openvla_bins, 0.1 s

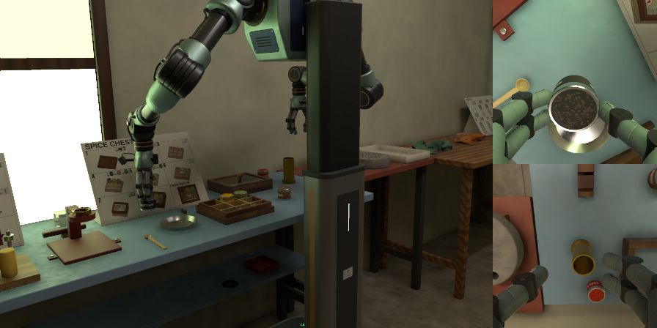R 229 -149 1913, 3 98 20, -77 15 -61, 54, tips 0 -36 146, 12 35 147, -12 35 147. L -318 99 1428, 3 98 20, 0 -20 98, 43, tips 0 31 145, 12 -30 146, -12 -29 146. Base. Camera 486, -3 -98 -20

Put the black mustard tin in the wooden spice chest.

128 128 128 128 128 128 109 128 128 128 128 128 128 128 128 128 146 124 141 128 131 129 58 128 128 128 128 128 128 128 128 128 128 128 128
